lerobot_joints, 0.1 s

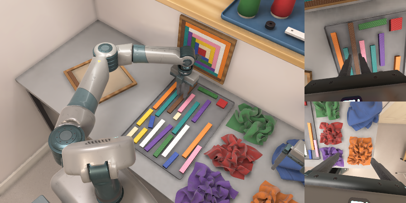R joints 108 58 -86 112 -74 104 -124, 520 -334 281, 0 0 -100, 0 -100 0, 128. L joints 84 39 -89 85 86 -87 52, 681 259 52, 0 -1 -100, 10 -100 1, 27. Torso joints 635. Camera -31 -240 1172, 42 41 -81, 70 -72 -1
{"right_j1.pos": 107.9, "right_j2.pos": 58.3, "right_j3.pos": -85.6, "right_j4.pos": 112.3, "right_j5.pos": -73.6, "right_j6.pos": 104.2, "right_j7.pos": -123.5, "right_grip.pos": 100, "left_j1.pos": 84.1, "left_j2.pos": 38.8, "left_j3.pos": -89.1, "left_j4.pos": 85.3, "left_j5.pos": 85.8, "left_j6.pos": -86.6, "left_j7.pos": 52.2, "left_grip.pos": 21, "t1.pos": 635.0}

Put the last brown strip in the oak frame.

{"right_j1.pos": 107.8, "right_j2.pos": 58.3, "right_j3.pos": -85.7, "right_j4.pos": 112.4, "right_j5.pos": -73.7, "right_j6.pos": 104.1, "right_j7.pos": -123.5, "right_grip.pos": 100, "left_j1.pos": 83.4, "left_j2.pos": 38.7, "left_j3.pos": -89.6, "left_j4.pos": 85.1, "left_j5.pos": 85.3, "left_j6.pos": -85.5, "left_j7.pos": 52.2, "left_grip.pos": 21, "t1.pos": 636.4}
